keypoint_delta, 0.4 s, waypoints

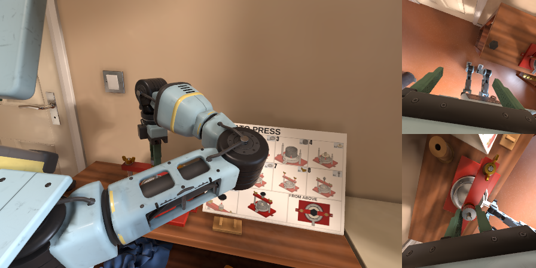R -129 312 572, 0 100 0, 44 0 -90, 29. L -614 134 571, 0 100 0, 99 0 -12, 110. Base. Camera 484, 1 36 93, 100 -4 0

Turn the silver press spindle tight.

R498500500537500494463500508 L499500500 B500500500
